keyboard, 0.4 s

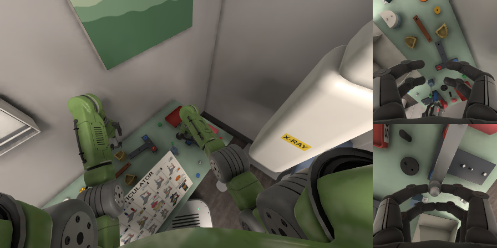R 13 760 410, -1 100 0, 93 1 -36, 18, tips 19 -17 131, 18 17 131, -18 7 125, -18 -7 126. L -339 599 309, 0 100 1, -27 0 96, 37, tips 18 26 130, 18 -26 131, -18 -26 130, -18 26 130. Base. Head -7 56. Camera 1662, 0 83 56, 100 0 0

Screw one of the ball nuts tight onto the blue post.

R> d2 q5 z5 thumb 0 -10 3 index 0 13 5 middle 0 3 1 ring 0 -4 1 L> x1
